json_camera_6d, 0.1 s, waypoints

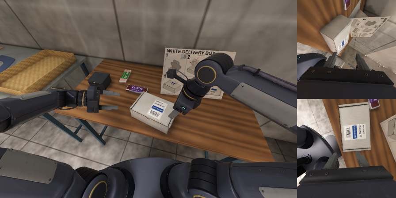R 109 44 452, -23 52 82, 48 -68 56, 60. L -155 10 519, 91 7 40, 24 -89 -38, 60. Base. Head -3 50. Camera 579, 0 -64 -77
{"right": {"position": [0.109, 0.044, 0.452], "rotation": [-0.848, -0.522, 0.094, 0.478, -0.675, 0.562], "gripper": 0.060}, "left": {"position": [-0.155, 0.010, 0.519], "rotation": [-0.327, -0.445, 0.834, 0.237, -0.893, -0.383], "gripper": 0.060}, "base": [0.000, 0.000, 0.000], "head": [-0.054, 0.873]}

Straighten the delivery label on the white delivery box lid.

{"done": true}
